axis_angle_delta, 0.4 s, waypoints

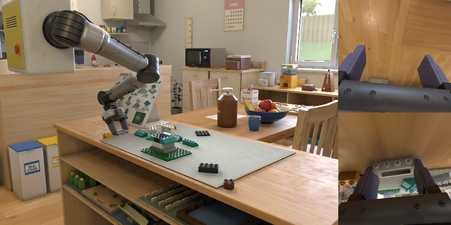R 353 8 23, 10 -47 -88, 98 21 0, 63. L 373 525 334, 0 0 -100, 0 -100 0, 94. Base. Camera -397 -1330 413, 61 77 -20, 78 -62 -1

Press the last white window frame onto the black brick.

right position: -0.2 -1.6 2.6; rotation: 0.85 0.27 0.45 16.3; gripper: 5.0
left position: 0.0 0.0 0.0
